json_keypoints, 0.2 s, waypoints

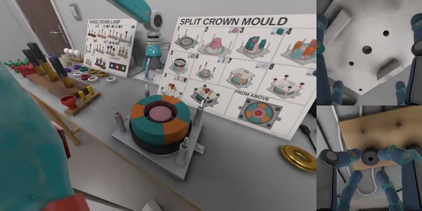R 477 -529 49, -1 -1 -100, -64 -76 1, 34, tips 0 -24 124, 25 0 123, 0 24 123, -24 0 123. L 550 464 40, 0 -1 -100, 21 -98 1, 126, tips 0 73 123, 73 0 123, 0 -72 124, -73 0 123. Base. Head 43 38. Camera 140 58 250, 58 53 -62, 68 -74 0
{"right": {"points": [477.6, -527.7, 169.2, 494.2, -508.1, 48.9, 459.2, -549.7, 49.5], "thumb": [0.0, -23.8, 123.5], "index": [24.5, 0.0, 122.7], "middle": [0.0, 24.0, 123.4], "ring": [-23.6, 0.0, 123.2]}, "left": {"points": [550.1, 465.0, 160.2, 565.3, 392.4, 40.9, 534.2, 535.1, 39.5], "thumb": [0.0, 73.0, 123.4], "index": [72.7, 0.0, 123.0], "middle": [0.0, -72.0, 123.5], "ring": [-72.9, 0.0, 123.1]}, "base": [0.0, 0.0, 0.000], "head": [0.742, 0.667]}

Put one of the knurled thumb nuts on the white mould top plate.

{"right": {"points": [477.8, -526.9, 168.8, 494.4, -507.2, 48.5, 459.4, -548.8, 49.1], "index": [24.6, 0.0, 122.6], "middle": [0.0, 23.9, 123.5], "ring": [-24.1, 0.0, 122.4]}, "left": {"points": [550.9, 465.0, 159.7, 566.2, 392.4, 40.4, 535.0, 535.1, 39.0], "thumb": [0.0, 72.9, 123.5], "index": [72.1, 0.0, 123.3], "middle": [0.0, -72.9, 123.2], "ring": [-72.8, 0.0, 123.3]}, "base": [-0.1, 0.0, 0.000]}
